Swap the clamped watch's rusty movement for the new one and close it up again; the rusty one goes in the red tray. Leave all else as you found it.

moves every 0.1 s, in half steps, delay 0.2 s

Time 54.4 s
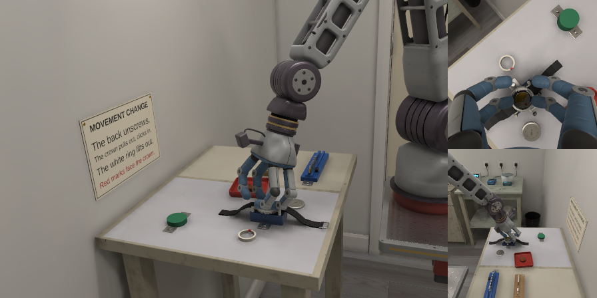C519 R510589429466592483454500589028t519478631i518522631m482522630r482478630e594465464

R452494439500510500500t500490502i500510502m500510502r500490502
R452514439500510500500t500490505i500510505m500510505r500490505
R462528452500510500500t500494504
R477538473
R492538487
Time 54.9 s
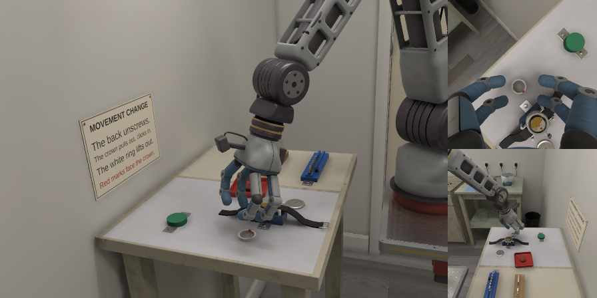C519 R501588416465593485460500592051t519466634i518533634m482533634r482467634e587467459

R498526498
hold
hold
hold
R500508502t500504495i500497495m500497495r500503495
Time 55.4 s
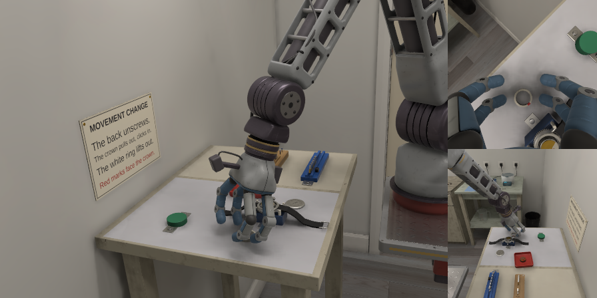C519 R499594414465593486462500592055t519465635i518536636m482536636r482465635e580470454

R500514502t500507495i500493495m500493495r500507495
R500514500t500510496i500490496m500490496r500509496
R500508500t500508499i500489499m500489499r500510499
Ri500489500m500489500r500511500
R500502500t500503500i500495500m500495500r500505500
Rt500505500i500495500m500495500r500505500
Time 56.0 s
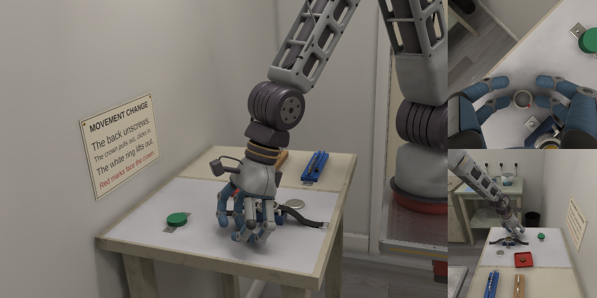C519 R499596414465593486462500592036t519475630i518526631m482526631r482473631e579471453

Rt500502500i500496499m500499499r500500499
Rt500502500
R500502500498500500500t500503500i500498500
Rt500499500r500501500
Rt500500499i500497499m500496499r500505499
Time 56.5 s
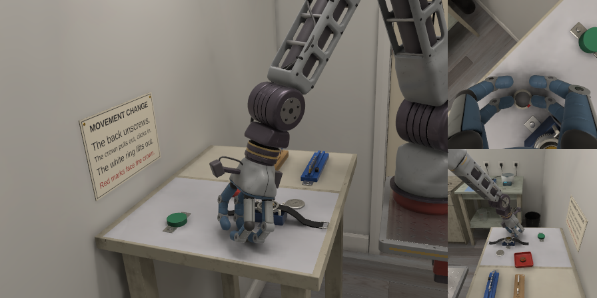C519 R499597414465593486462500592022t519479630i518518630m482521631r482478631e578471453

R500500500t500501499i500495498m500494498r500506498
Rr500506498
Rt500502499i500496498m500493497r500507497
Rt500502499m500492497r500508497
Ri500497498m500491496r500509496
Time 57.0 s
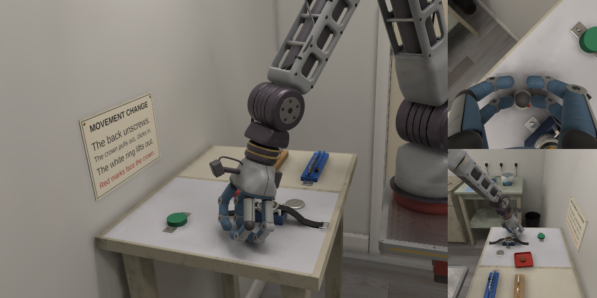C519 R499597414465592485462501592015t519481630i518513629m482521631r482478631e578471453

Rt500502499
R500496500
R500480500
R503460505
R514442518
R527440536
R543460554500498500500
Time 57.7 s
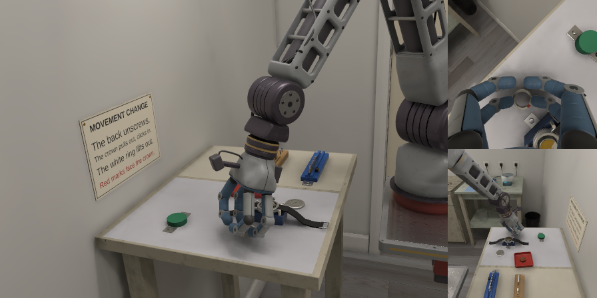C519 R499593414465592485462501592010t519484628i518510627m482521631r482478631e581469455

R550488565
R541508554
R528516534
R514514516
hold
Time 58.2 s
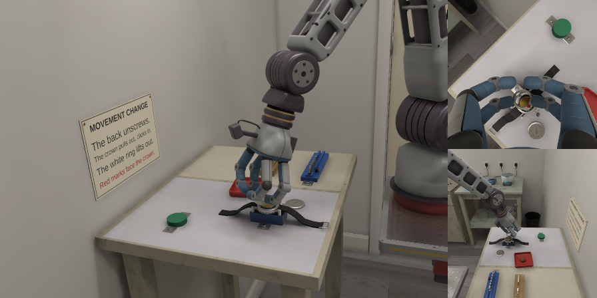C519 R509585427465592484461501592010t519484628i518510627m482521631r482478631e596464464

hold
hold
R498502500502498500500
R498506500
R500510500
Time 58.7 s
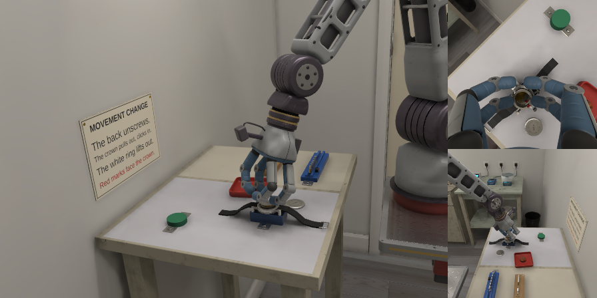C519 R511587429465592485461500592010t519484628i518510627m482521631r482478631e596464465

R500512500
R500510500
R500510500
R500510500r500510496
hold
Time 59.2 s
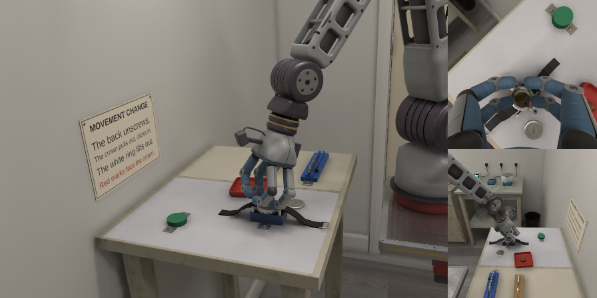C519 R510589429465592485460500592010t519484628i518510627m482521630r482478631e594465464

R500500500
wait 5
Rt500499500i500501500r500509496
Rt500496501i500506502m500495498r500505498
Rt500492502i500512503m500501499r500499499
Rt500492502i500514503m500504500r500497500
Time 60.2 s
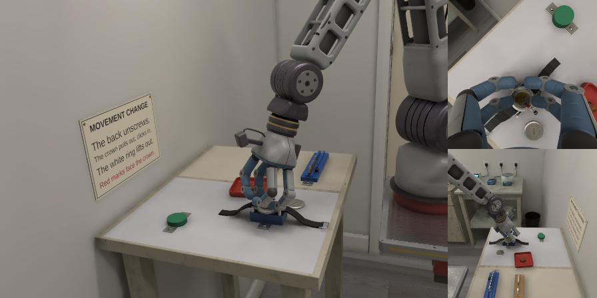C519 R510589429465593485460500592010t519484628i518510627m482521630r482478630e594465464

Ri500511502m500505500r500496500
Rm500504501
hold
hold
Rr500499501
hold
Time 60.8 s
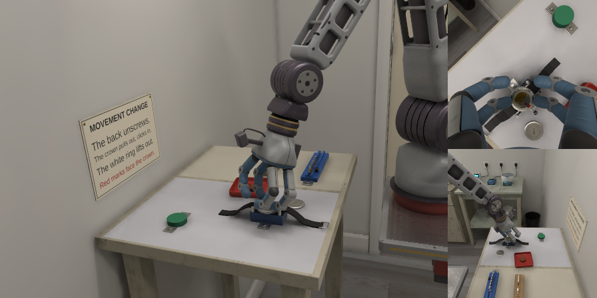C519 R510589429465593485460500592034t519475630i518525630m482525630r482475630e594465464

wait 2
R501486504503494496500t500501501i500499501m500499500r500500501
R507472511505486491500t500505500i500496500m500495499r500504500
R511476520508474483500i500495500m500495500r500505500
R516492528511466477500i500495500m500495500r500505500
R518500533515462476500t500502500i500495500m500495500r500505500
R520500533517460476500i500495500m500495500r500505500
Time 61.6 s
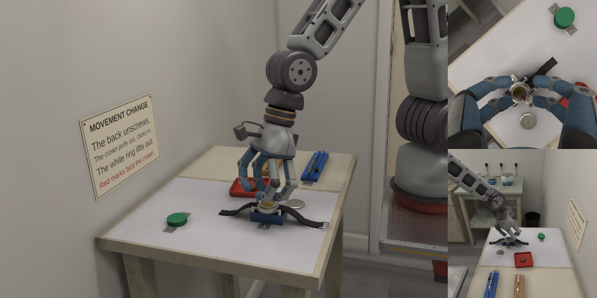C519 R512586431473595485451499587028t519479630i518523631m482523630r482477631e596464465

R518502533521458479500t500502500i500495500m500495500r500505500
R518502533523458481500t500503500i500495500m500495500r500505500
R520502531523460481500t500504500i500495500m500495500r500505500
R520504531523462483500t500504500i500495500m500495500r500505500
R517516526522466487500t500504500i500495500m500495500r500505500
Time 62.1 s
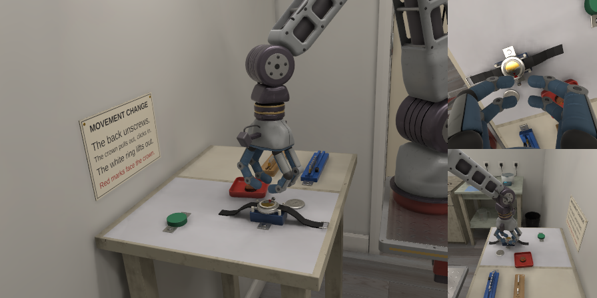C519 R518586440496600496422499563018t519482630i518515631m482516631r482484631e591465465

R513528522519472491500t500504500i500495500m500495500r500505500
R509538511511484493500t500504500i500495500m500495500r500505500
R503538505505494497500t500504500i500495500m500495500r500505500
R500524500t500504500i500496500m500495500r500505500
R500510500t500504500i500497500
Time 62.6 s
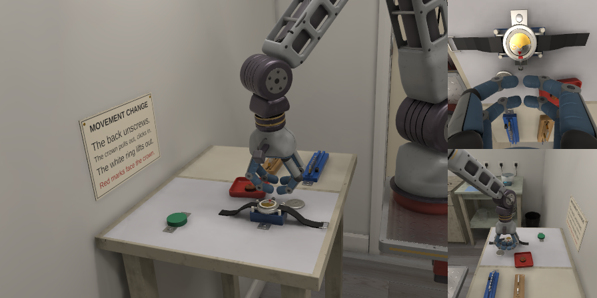C519 R522591447506599514408500540005t519488631i518508631m482509631r482491631e585467462

Rt500505500r500503499
R500500500t500505500
Rt500502499i500495498m500495497r500506497
R499500496t500502498i500495497m500494497
R497500490498500502500
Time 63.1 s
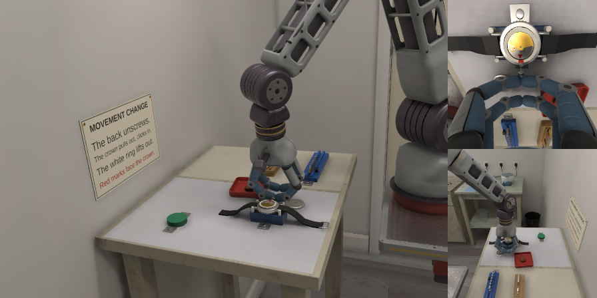C519 R522595447506599514408500539000t519493632i518506632m482506632r482493632e583468461

R495498489
R495496491m500495497r500505497
R495496491t500502498m500496497
R497496492i500495497m500494496r500506496
Rt500505497i500492495m500491495r500509494
